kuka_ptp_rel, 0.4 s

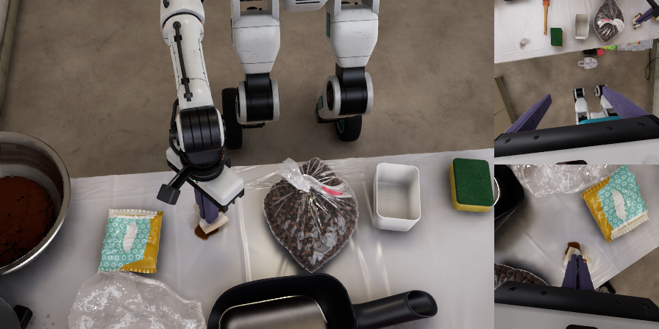R joints 71 11 -39 26 40 -90 53, 648 -273 17, 1 0 -100, -74 -67 -1, 3. L joints 136 31 -101 94 -50 100 -117, 392 127 370, 0 0 -100, 0 -100 0, 128. Torso joints 306. Camera 1117 -248 958, -51 5 -86, 8 100 0

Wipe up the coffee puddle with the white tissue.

R: PTP_REL {A1 -0.72, A2 1.27, A3 0.30, A4 1.56, A5 0.20, A6 -0.98, A7 -0.28}
R: GRIP(5.6)
L: PTP_REL {A1 -0.02, A2 0.06, A3 -0.01, A4 0.02, A5 -0.02, A6 -0.01, A7 -0.04}
